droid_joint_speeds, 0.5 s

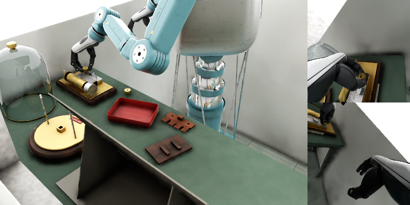R joints -2 13 -43 134 -22 -91 39, 323 -89 95, 0 0 -100, 100 0 0, 55, tips 15 12 124, 21 82 126, 4 82 125. L joints 25 28 -42 111 -1 -89 65, 470 198 69, 0 1 -100, -93 -37 0, 16, tips 16 -31 124, 24 -62 125, 7 -61 125. Torso joints 310. Base. Camera -24 1140 617, 19 -80 -57, -98 -22 -1

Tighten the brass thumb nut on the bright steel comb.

[0.00, 0.00, 0.00, 0.00, 0.00, 0.00, 0.00, 0.42, 0.000, 0.000, 0.000, 0.000, 0.000, 0.000, 0.000, 0.000, 0.000, 0.34, 0.63, -0.29, -0.20, 1.54, 1.21, -1.88, 0.99, 0.000, 0.000, 0.000, 0.000, 0.000, 0.000, 0.000, 0.000, 0.000, 0.000, 0.000, 0.000, 0.000]
